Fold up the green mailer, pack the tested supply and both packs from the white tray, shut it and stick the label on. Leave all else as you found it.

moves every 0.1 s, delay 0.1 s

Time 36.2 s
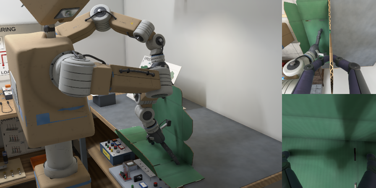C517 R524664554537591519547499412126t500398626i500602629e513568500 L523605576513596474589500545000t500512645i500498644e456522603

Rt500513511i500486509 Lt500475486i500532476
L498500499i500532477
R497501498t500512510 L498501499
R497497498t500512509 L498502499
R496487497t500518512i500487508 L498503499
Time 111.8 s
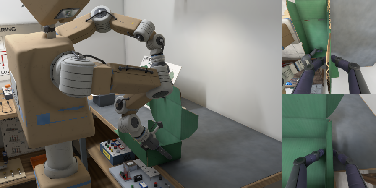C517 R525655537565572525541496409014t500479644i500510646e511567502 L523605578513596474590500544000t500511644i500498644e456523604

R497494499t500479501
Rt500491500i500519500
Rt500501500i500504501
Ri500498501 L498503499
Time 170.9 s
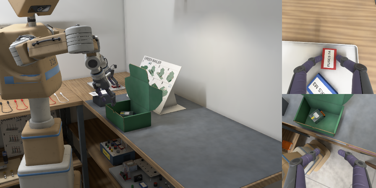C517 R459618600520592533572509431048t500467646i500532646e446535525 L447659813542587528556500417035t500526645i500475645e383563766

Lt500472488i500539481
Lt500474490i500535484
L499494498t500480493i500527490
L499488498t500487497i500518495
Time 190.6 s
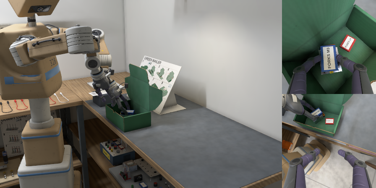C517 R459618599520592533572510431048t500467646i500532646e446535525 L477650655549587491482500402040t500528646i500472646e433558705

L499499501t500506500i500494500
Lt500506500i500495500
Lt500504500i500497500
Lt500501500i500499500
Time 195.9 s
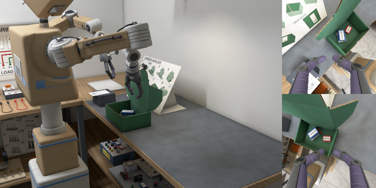C517 R491614615502593537565527429022t500480645i500518645e497535538 L458609688529593478476485404013t500515643i500486643e393530732

R517489506500528514500t500493503i500509504 L533486501497508502500t500506502
R518489506500528514500 L529490504497507501500t500508503
R517489506499528514500 L521495505498505501500
R516489506498527514500e501496512 L512497504499503500500
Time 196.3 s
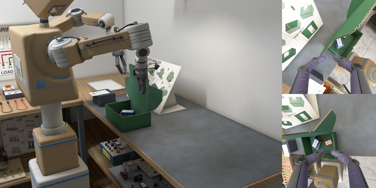C517 R500610618497593537523536410018t500481645i500516645e497535539 L473603688522593470464479409022t500520646i500482646e404528723

R517489506498527513500e501497514 L505498502
R517490507498527513500i500501500e501498515 L500499501
R516491507497527513500
R516491508497526513500
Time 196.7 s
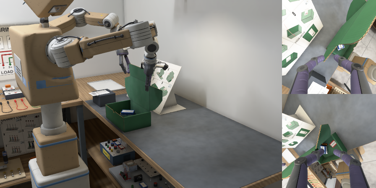C517 R507606621492593536477533409024t500479646i500520647e497533544 L477603690521593469462478410024t500521646i500480646e407528720

R516494509497526513500
R515496511497526512500
R513496512496525512500
R511497511496522511500
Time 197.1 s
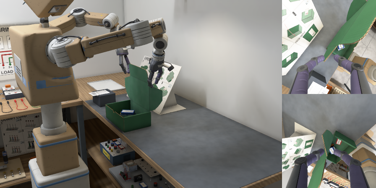C517 R515604625488593535437520425024t500479646i500520647e497533553 L477603690521593469462479410024t500521646i500480646e407528720

R508498508497517507500
R504499505499510504500e497497514
R501499502500505502500
hold
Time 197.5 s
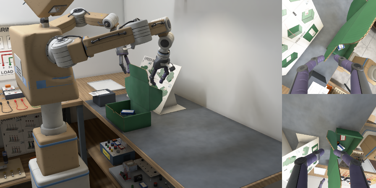C517 R519603629484593534419508442024t500479646i500520647e496533561 L477603690521593469462479410024t500521646i500480646e407528720

hold
hold
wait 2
R498499498
hold
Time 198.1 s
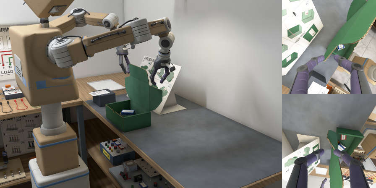C517 R520603629485593535418507444024t500479646i500520647e496533561 L477603690521593469462479410024t500521646i500480646e407528720

hold
hold
R497504498499502500500
R496510498499503501500
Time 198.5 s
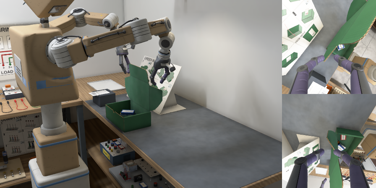C517 R520604629485593535417507444024t500479646i500520647e496533561 L477603690521593469462479410024t500521646i500480646e407528720

R497516498500503501500
R497521498500502501500
R498523499500502501500
R498521499499504501500
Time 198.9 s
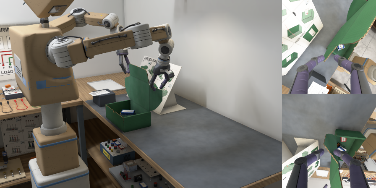C517 R519612628484593534415505447024t500479646i500520647e497537560 L477603690521593469462479410024t500521646i500480646e407528720

R498514498498513504500
R498506498497522508500
R498501497496527510500
R496499496495528510500
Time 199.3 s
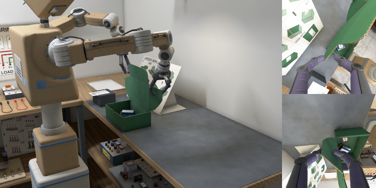C517 R519618628484593535405496469024t500479646i500520647e498542559 L477603690521593469462479410024t500521646i500480646e407528720

R495499495495529510500
R493499492495529511500
R491499491496528511500e501503491
R490499491496529511500e501501489
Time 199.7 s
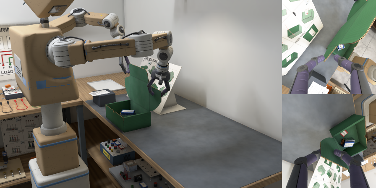C517 R517618625485593534403480513025t500479646i500520647e499545557 L477603690521593469462479410024t500521646i500480646e407528720

R489499491496529510500e501504488
R487499492497530509500e500506485
R486498494498531508500e499508484
R486498495499530507500e500506484
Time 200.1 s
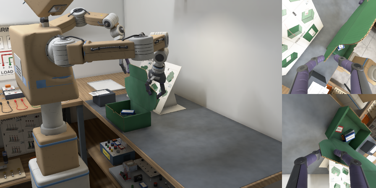C517 R513618622488593536422469554025t500479646i500520647e499546549 L477603690521593469462479410024t500521646i500480646e407527720

R485499497500531506500t500501500e500503484
R485498499500531505500e500503489
R484498500501531505500e499505492
R484499502502531505500
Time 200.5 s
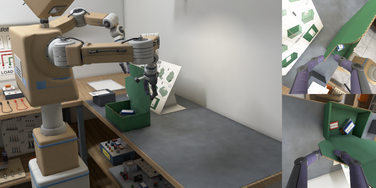C517 R508618621498592539457464583025t500478646i500520647e499548542 L477603690521593469462479410024t500521646i500480646e407528720

R485499504502531505500
R486499505502531506500
R487499507502530506500t500502499
R488499508502527506500e502493513
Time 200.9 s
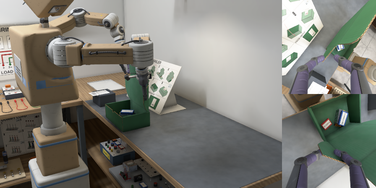C517 R502618623510591540506460591025t500479646i500521647e499551543 L477603690521593469462479410024t500521646i500480646e407528720

R493499505502515503500e500490508
R498498500500500500500
R504499495499486497500
R509499493498476495500t500501500i500499500
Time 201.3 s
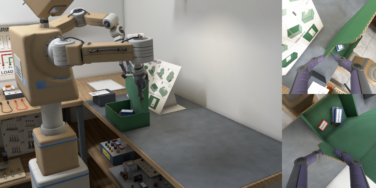C517 R500618623512591539514459590025t500479646i500521647e499548544 L477603690521593469462479410024t500521646i500480646e407528720

R511499493498471495500
R511498494498470496500i500498500
R510498496498471495500
R509498498499472494500
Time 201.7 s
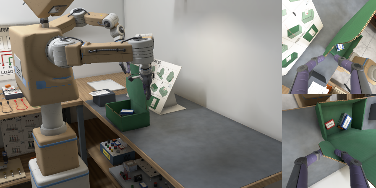C517 R506618621501592540472462588025t500480646i500522647e499548540 L477603690521593469462479410024t500521646i500480646e407528720

R506497499500474494500i500497499
R504495499500476493500
R503490500500480494500t500499500
R502484500500484495500i500501500e500487505
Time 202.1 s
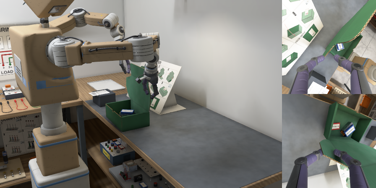C517 R509616621495592539438467571023t500480646i500519646e499546541 L477603690521593469462479410024t500521646i500480646e407528720

R500476500500489496500e499483504
R499470500500493497500e498482504
R498473500500496498500
R498480500500498499500
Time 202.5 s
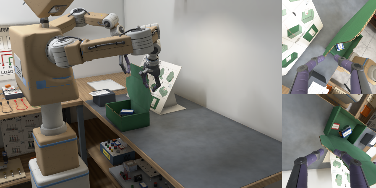C517 R509606621494592539426470560024t500479646i500520646e498540542 L477603690521593469462479410024t500521646i500480646e407528720

R498489500500499500500
R499495500
hold
hold
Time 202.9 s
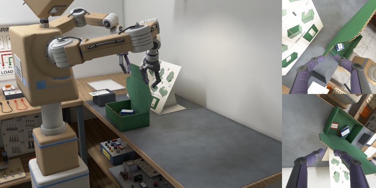C517 R509603621494592538425470559025t500479646i500520646e498537542 L477603690521593469462479410024t500521646i500480646e407528720

R499498499500495498500
R499498497501489495500
R500497496501479491500
R501497495501469488500
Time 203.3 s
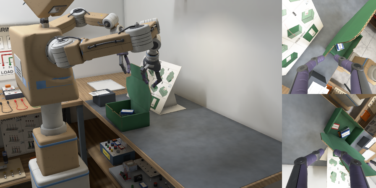C517 R510602620494592538414475545025t500479646i500520646e497536541 L477603690521593469462479410024t500521646i500480646e407528720

R501497495502463485500
R501497496503461484500
R500497496503460484500e498491500
R501497496502460483500
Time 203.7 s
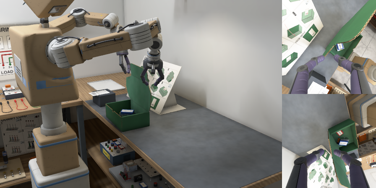C517 R511602618493592538400494496025t500479646i500520646e497535540 L477603690521593469462479410024t500521646i500480646e407528720

R501497496502460483500
R500497496503460484500
R500497497503460484500
R499498498503461484500
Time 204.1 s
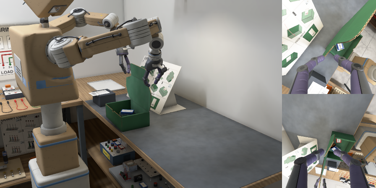C517 R512601616493592538422518441025t500479646i500520646e496531539 L477603690521593469462479410024t500521646i500480646e407528720

R498499501503461484500
R497499503503461484500
R497500504503460484500
R496501504503460484500e499493509
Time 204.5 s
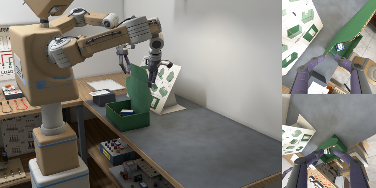C517 R511601617492592538474535410025t500479646i500520646e495529539 L477603690521593469462479410024t500521646i500480646e407528720

R496501504503460484500e498491508
R496500504503459483500
R497500504503459483500
R497500504503460484500
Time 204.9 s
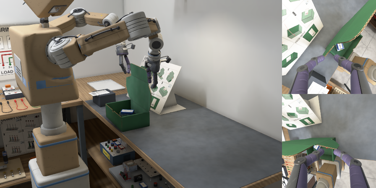C517 R510602619492592537539537416025t500479646i500520646e494526542 L477603690521593469462479410024t500521646i500480646e407528720

R496500505504461485500
R496500505503465487500
R497500503502475490500
R497500503502485493500
